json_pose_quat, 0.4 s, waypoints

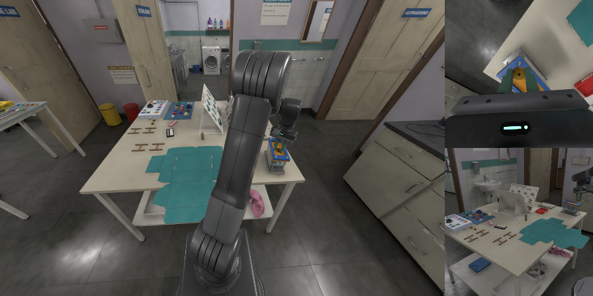R 467 -332 182, 0 0 -100, 70 71 0, 23. Base. Head -4 40. Camera -84 -7 674, 76 -5 -64, -7 -100 0
{"arm": {"position": [0.467, -0.332, 0.182], "rotation": [0.000, -0.381, -0.925, 0.001], "gripper": 0.023}, "base": [0.000, 0.000, 0.000], "head": [-0.070, 0.700]}

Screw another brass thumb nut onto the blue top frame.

{"arm": {"position": [0.468, -0.330, 0.182], "gripper": 0.000}, "head": [-0.068, 0.699]}
